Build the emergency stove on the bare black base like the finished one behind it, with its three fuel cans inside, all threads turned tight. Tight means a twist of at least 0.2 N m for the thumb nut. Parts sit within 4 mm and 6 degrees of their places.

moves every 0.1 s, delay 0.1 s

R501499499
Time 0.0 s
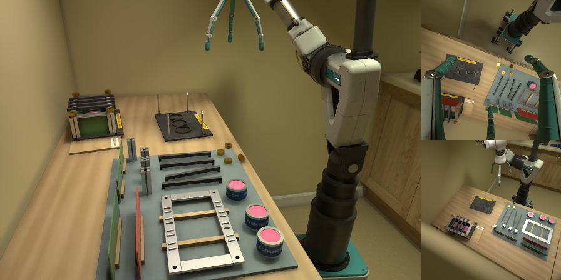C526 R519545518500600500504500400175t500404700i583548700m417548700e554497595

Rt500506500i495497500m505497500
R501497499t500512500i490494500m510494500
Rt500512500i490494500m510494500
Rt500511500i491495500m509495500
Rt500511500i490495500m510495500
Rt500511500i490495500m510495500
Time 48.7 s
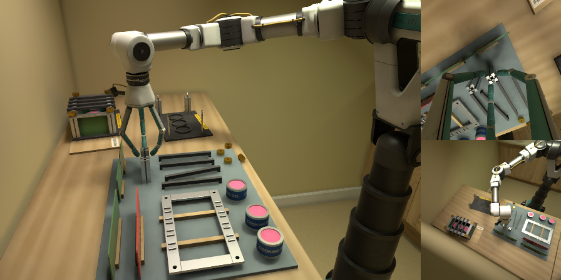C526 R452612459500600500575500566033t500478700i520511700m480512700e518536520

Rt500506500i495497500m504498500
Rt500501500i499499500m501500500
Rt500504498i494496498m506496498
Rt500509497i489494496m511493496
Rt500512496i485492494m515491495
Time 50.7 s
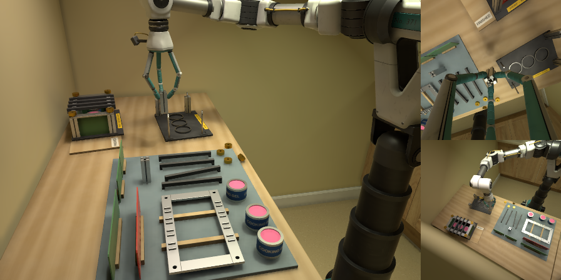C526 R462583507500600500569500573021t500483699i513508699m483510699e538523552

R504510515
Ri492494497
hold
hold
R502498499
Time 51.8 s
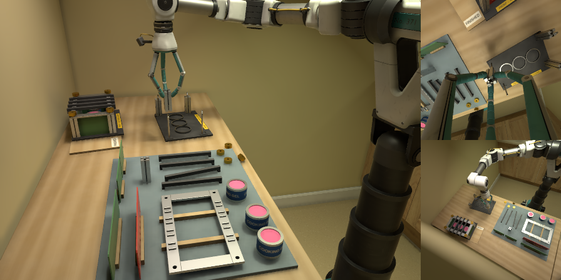C526 R463586516500600499568501573022t500483699i513508699m483510699e543523556

R501503503
R502504501499500500500
R502505499t499511496i494495498
R501505499
R501505499
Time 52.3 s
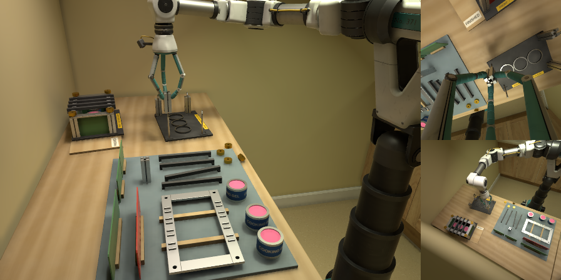C526 R463588516499600497568503573022t500483699i513508699m483510699e544524557

R501504499
R502505499
R502505499
R502505499e500499500
R502503499
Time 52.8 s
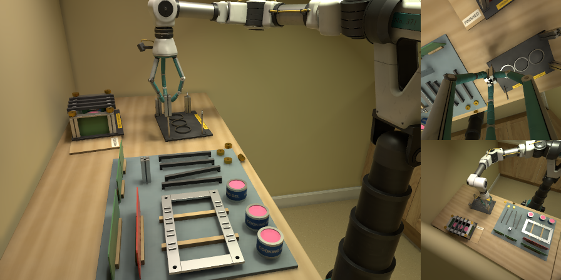C526 R463591516499600497568502573022t500483699i513508699m483510699e544525557

R501501499
Rt499511497i495495498m512487495
hold
hold
R502507498
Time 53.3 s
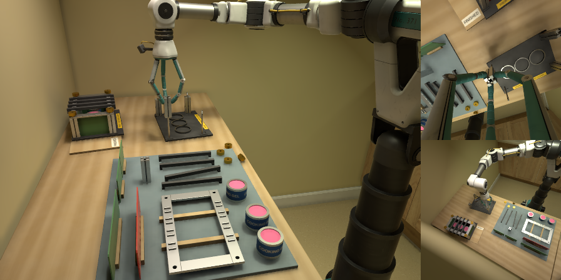C526 R463592516499600497568503573022t500482699i513508699m483509699e544524557

R502518498
R502531498
R501539499
R501541499
R501537499
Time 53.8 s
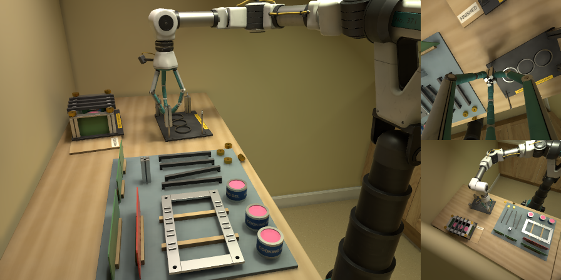C526 R463604516500600497568502573022t500482699i513508699m483509699e544527556

R501528499t499510497i497496498m509490496
R501518499t500506498i499498499m506494497
R501509499t500502500i500499500m502498500
Rt500499500i500500501m499500500
Rt500499500i501500500m499500500
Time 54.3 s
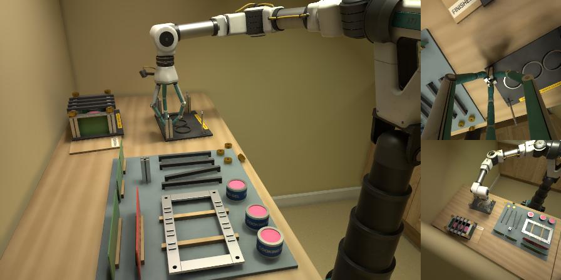C526 R463613516499600497568502573024t500482699i514508699m482511699e544530556

Rt500498500i501501500m499500500
Rt500497500i502501500m498500500
Rt500494500i506504500m495502500
Rt500493500i508505500m492504500
Ri507504500m495503500
Rm499501500
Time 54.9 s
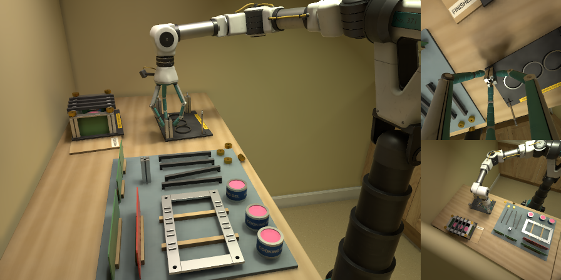C526 R463613516499600497568503573040t500474699i521513699m475514699e544530556

hold
hold
R502489499
R502478499
R501461496
R501449492500499500500
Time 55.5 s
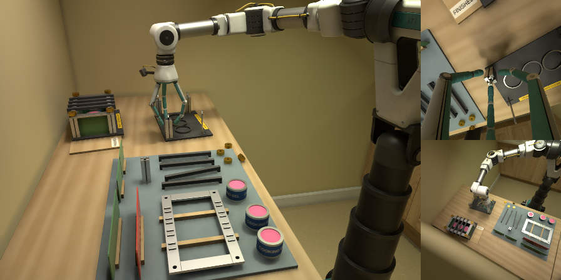C526 R463609516499600497568503573042t500473699i523514699m476514699e544528556

R499444478500495500500
R498447462500490500500
R495458443501481500500e473492476
R494471430502473500500
R493484422502467500500
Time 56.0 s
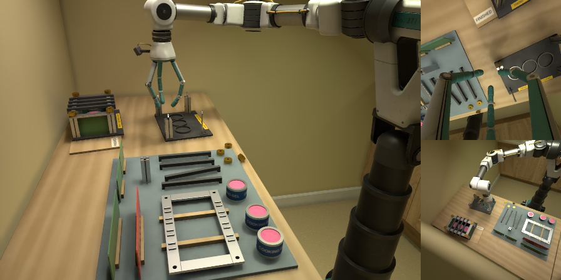C526 R461589503499600497557503582042t500473699i523514699m476514699e536524549

R493493418501465500500
R493501418501465501500
R493506418501465501500
R494512419501465501500
R494518422501468500500
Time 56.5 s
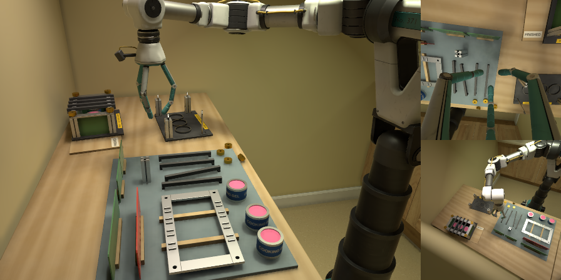C526 R458588473500600499516501599042t500473699i523514699m476514699e523525533

R495526433501475500500
R497532447500483500500
R499531467
R500525484
R500515494
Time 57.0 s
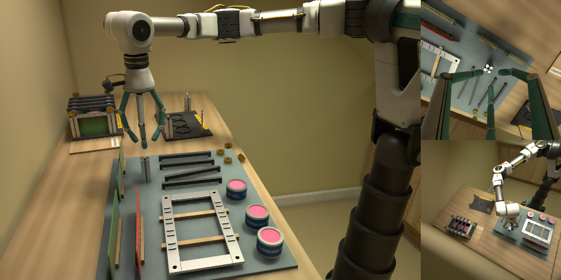C526 R455599447501600500482500598042t500473699i523514699m476514699e514530514

R501507498
hold
hold
hold
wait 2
R502505500
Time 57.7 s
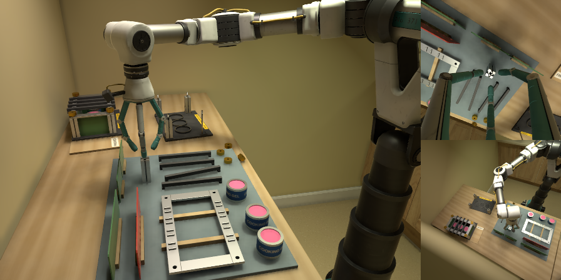C526 R455603445500600500481500598042t500473699i523514699m476514699e514532513

R501511500
R501519500
R501523500t500502500i498499500m502499500
R502522500t500505500i496498500m504498500
R501516500
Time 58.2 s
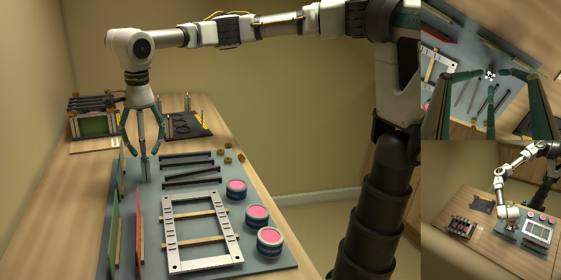C526 R455609446500600500481500598040t500474699i523513699m477513699e515535512

R501508499t500505500i496498500m504498500
Rt500505500i496497500m504498500
R502500499i496497500m504498500
Rt500505500i496497500m504498500
Rt500499500i499500500m504498500
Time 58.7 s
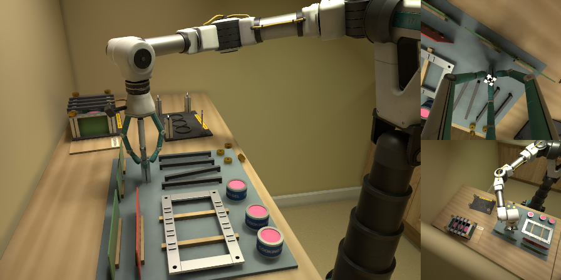C526 R455613446500600500481500598027t500481699i517510699m482511699e515536512

Rt500503499i495498499m504497499
Rt500507497i490495496m509495496
Rt500510497i487493495m511494495
R502494500t500506498i490495496m509496496
R502485502m510496497
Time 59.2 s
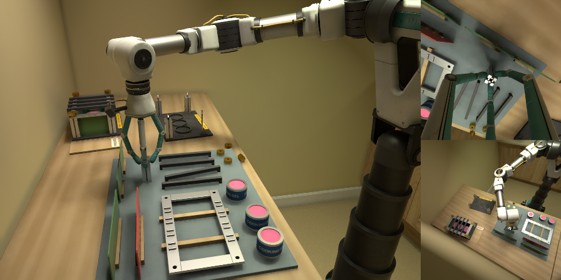C526 R455613446500600500481500598022t500484698i516508699m483509698e515536512

R506473511500499501500t500505499i490495497
R513463525
R522460542500498500500t500506498i489495496m511496497
R529463558500498500500t500507498i487494496m513495497
R534469568500497499500t500508497i486494495m514494496
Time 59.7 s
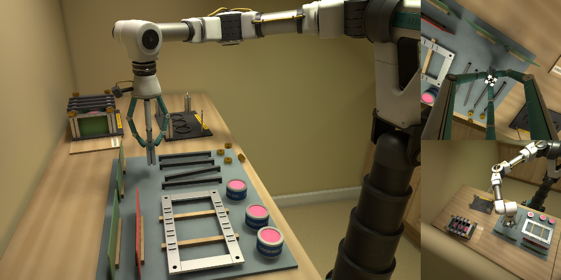C526 R460600458499600500480500598022t500484698i516508699m484509699e520531526

R536474573501497499500i485494495
R537476574501497499500t500507498
R537477574501497499500
R537477575500496499500
R538478575500496499500
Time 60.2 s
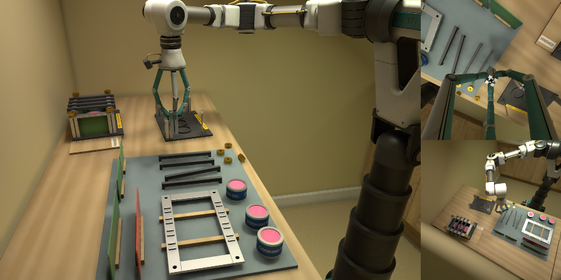C526 R475590489499600500475500597022t500485698i516509699m484509699e538525551

R538478574500496500500
R537477573501497500500
R534481568
R530488560501498499500i485495495m515495495
R523497545
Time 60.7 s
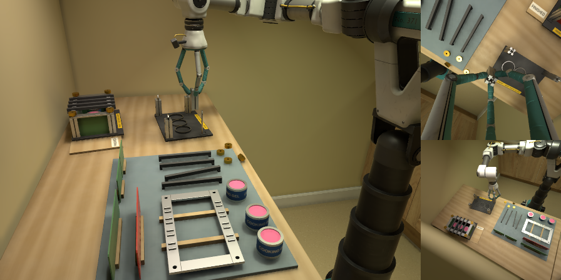C526 R488583516499600500471500596022t500485698i516509699m484509699e559520566

R515507528
R508510514
hold
hold
hold
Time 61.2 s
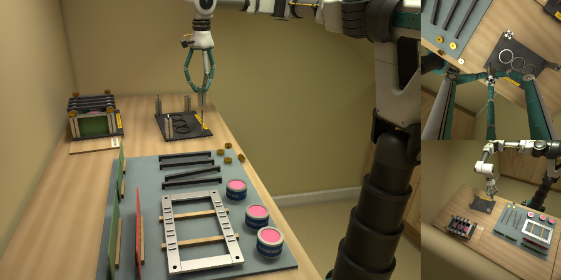C526 R493586526500600500470500595021t500485698i516509699m484509699e570517571

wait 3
Rt500506499i484495495m516495495
hold
hold
Ri484496495m515496495
hold
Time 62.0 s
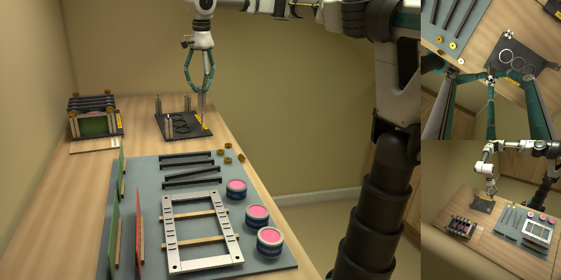C526 R493586526500600500470500595021t500485699i516509699m484510699e570517571

hold
R502499497
R503500495
R503502495
R502504496
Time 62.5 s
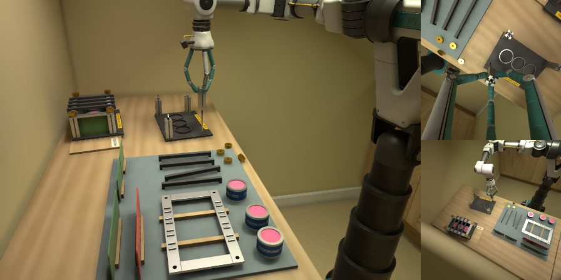C526 R493586526500600500470500595022t500486699i515510699m484510699e570517571

R502505498
R501505498
R501505499
R501505499
R502505499
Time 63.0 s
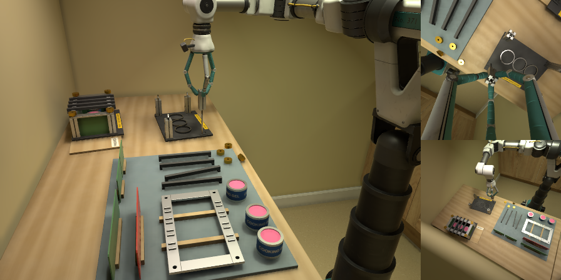C526 R493589525500600500470500595022t500486699i515510699m484510699e569517571

R502505499
R502504499t500504498m516496495
R501504499
R501503499
hold
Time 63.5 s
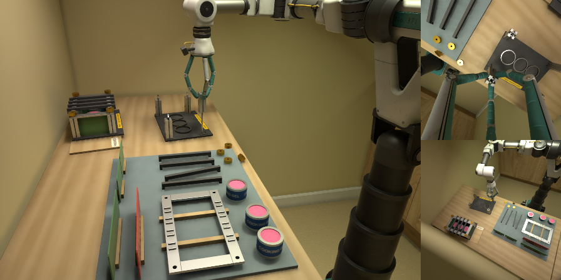C526 R493591525500600500470500595022t500485698i516510699m484510699e570518571

Rt500504499m515497495
hold
Rm516497495
Rm516496495
R502502499
R502511499i484496495
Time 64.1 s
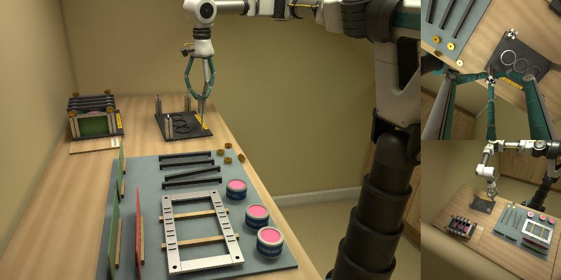C526 R493592525500600500470500595022t500485698i516510699m484510699e569518571

R502523499
R501534499t500503499
R502544499m516497495
R502545499i484497495
R502538499
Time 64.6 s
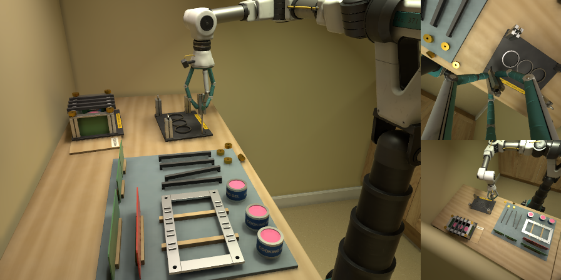C526 R493603525500600501470499595019t500488697i516509699m484509698e569519571

R502528500t500501500
R501515501i491499498m509499498
Rt500501500i499500500m501500500
R501502500t500499500i501501500m499501500
Rt500498500i501501500m499501500
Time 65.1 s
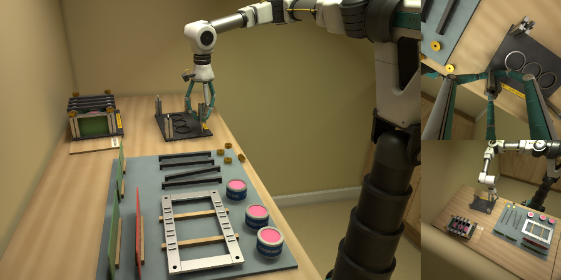C526 R494613525500600500470500595022t500486698i517508699m483509699e568520571

Rt500498500i501502500m499502500
Rt500498500i502502500m498502500
Rt500491500i506504500m494504500
Rt500490501i505504500
Rt500492501
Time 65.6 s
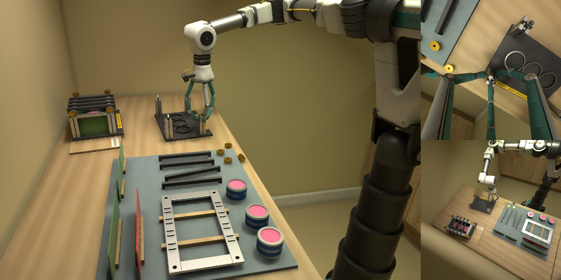C526 R493613525500600500470500595037t500477698i523512699m477513699e568520570

Rt500496501
hold
hold
R502489499
R502477498t500496500i503502500m497501500
R503461496t500491500i508505500m493504500
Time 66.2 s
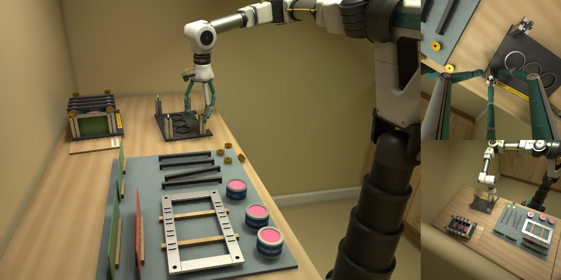C526 R494610525500600500470500595043t500472699i524514699m476514699e568520571

R504450490t500488500i511506500m490506500
R507447477501501500500t500491500
R511452460500502500500
R515465442500503500500
R518478430500505500500e468506486
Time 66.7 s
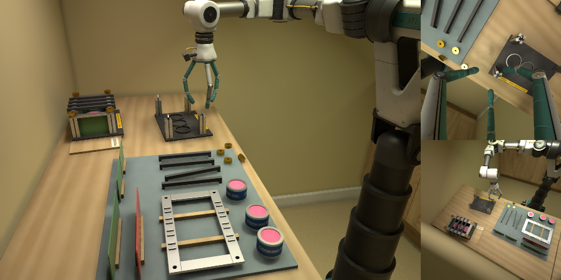C526 R496593517499600500472499596066t500460699i534520699m466520699e567519570

R520492422500506500500e461507480
R521501420500507500500e457509475
R522508420500507499500
R522512420499507499500
R522516420499507500500
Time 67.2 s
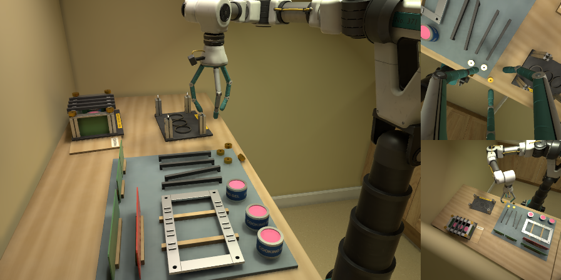C526 R503591485500600501480499598067t500460699i535520699m466520699e551522561

R521518421499507500500
R522518421499507500500
R521519421499507500500e455518443
R521519421499507500500
R521519423500507500500
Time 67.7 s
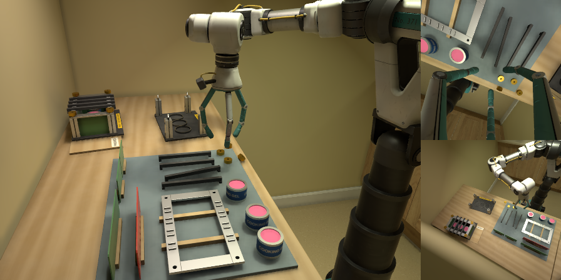C526 R512600449500600500491500600067t500460699i535520699m466520699e525532535

R519521430
R517524441499503501500
R512524460499502501500
R508521478
R504514491
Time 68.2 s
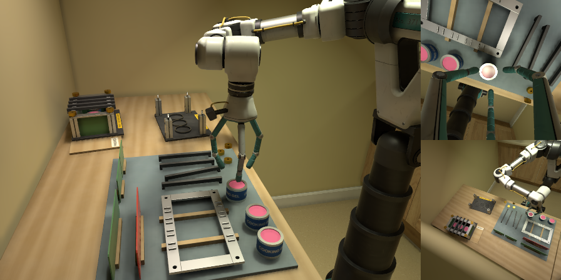C526 R518610426500600500496500600067t500460699i535520699m466520699e516540514

hold
hold
hold
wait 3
R501505500
R501512500
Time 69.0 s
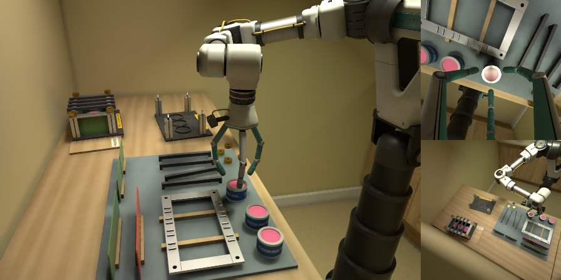C526 R518612426500600500496500600067t500460699i535520699m466520699e516541514

R501519500
R501523500t500502500i498499500m502499500
R501521500t500505500i496498500m504498500
R501516499
R501509499t500505500i496498500m504498500
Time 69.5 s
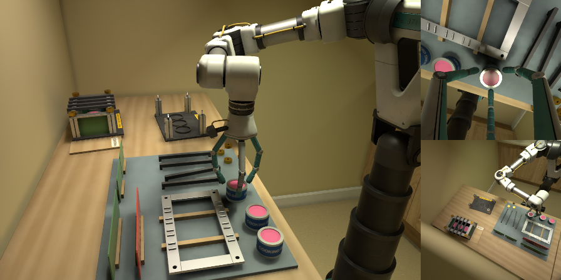C526 R518620426500600500496500600061t500463699i532518699m468519699e518545514

Rt500505500i496498500m503498500
Rt500505500i496498500m503498500
Rt500505500i496498500m503498500
Rt500500501i496498500m503498500
Rt500505499i493496499m507496499
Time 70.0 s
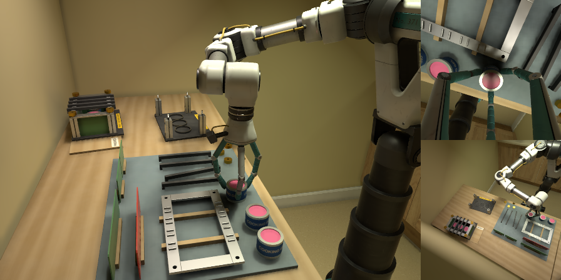C526 R518621426500600500496500600051t500469700i528516700m472516699e518545514

Rt500512497i485491496m515491497
Rt500518495i479488494m521488494
R501494500i479488493
R500485502
R496474513t500515496
R489466529i480488494m521488494
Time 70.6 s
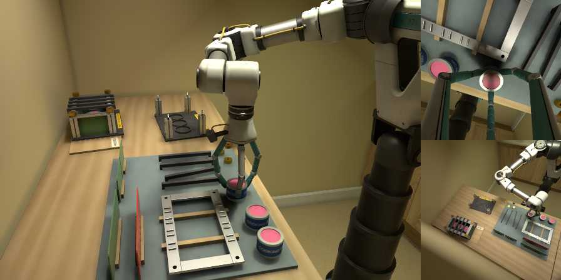C526 R518619426500600500496500600048t500471699i526516699m473516699e518543516

R482465548
R476470563
R473476573
R471481578
R470483580e543475559
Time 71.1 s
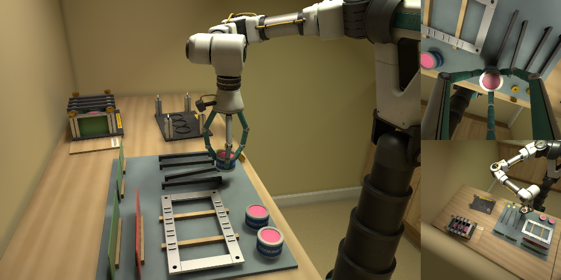C526 R510608446500600500496500600048t500471699i526516699m473516699e525536533

R469484580
R469485579
R469485579501500500500
R470485579
R470485580
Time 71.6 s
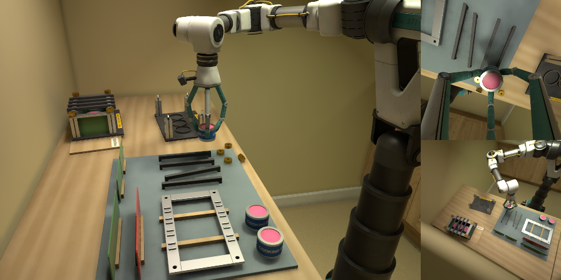C526 R497602479500600499496501600048t500471699i526516699m473516699e543527555

R470486580
R469488581
R469492580
R469497580
R470506579
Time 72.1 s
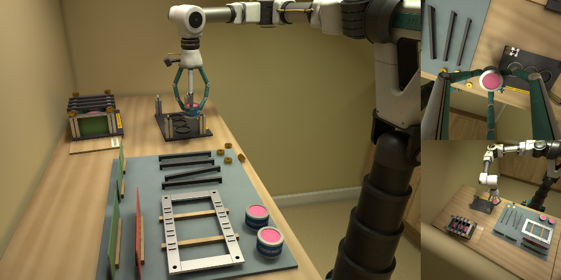C526 R483597513500600500496500600048t500471699i526516699m473516699e556523565

R471515577
R475527567
R481539551
R488542533
R494537517
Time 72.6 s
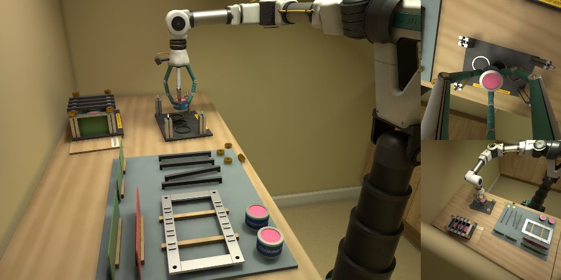C526 R472605543501600499496501600048t500471699i526516699m473516699e558523566

R499525507
R501513501
hold
hold
hold
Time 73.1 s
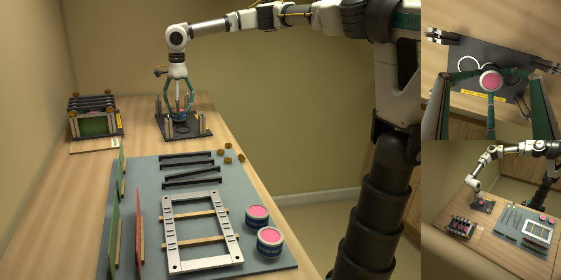C526 R470616548500600500496500600048t500471699i526516699m473516699e557526565

hold
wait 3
R501499498e495497498
R501500497e497500498
R501502498e496500498
R501504498
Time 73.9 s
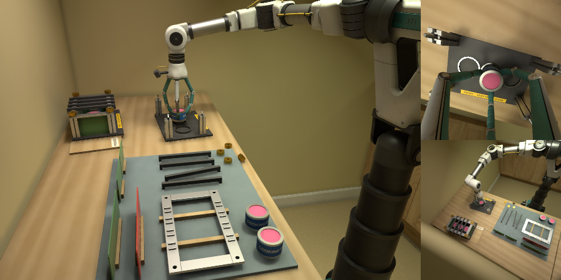C526 R470617547500600500496500600048t500471699i526516699m473516699e556525565

R501505499
R501504499
R501504499
R502504499
R502505499
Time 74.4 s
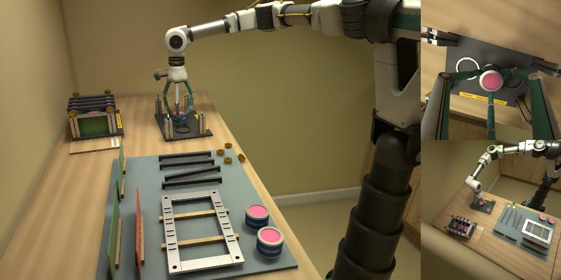C526 R469619547500600500496500600048t500471699i526516699m473516699e556526564

R502504499t500507498i490494497m511493497
Rt500501500i500500501m500500501
Rt500499500i501501500m499501500
Rt500499500i501501500m499501500
Rt500498500i501501500m498501500
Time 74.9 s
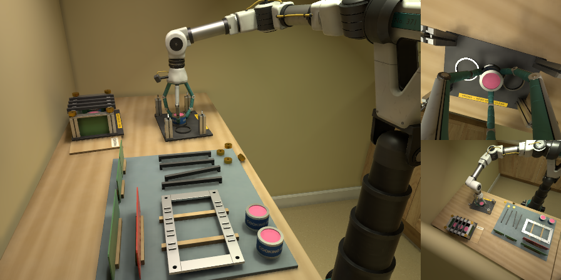C526 R470621547500600500496500600052t500469699i528517700m471517700e556526564

Rt500498500i502501500m498501500
Rt500493500i505502500m495502500
Rm497501500
Rm498501500
Ri501501500
hold
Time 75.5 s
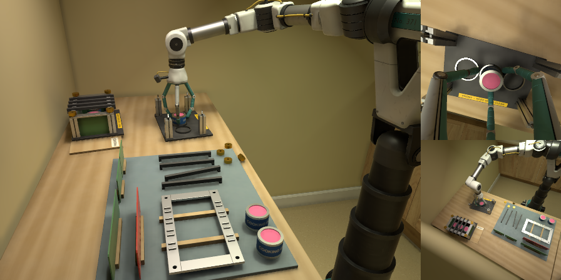C526 R470621547500600500496500600063t500462699i533519700m467519700e556526564

hold
R501488499
R502476497t500498501i502501500m498501500
R505459490
R510448480500499500500
R516446462500497500500
R523453445500495500500
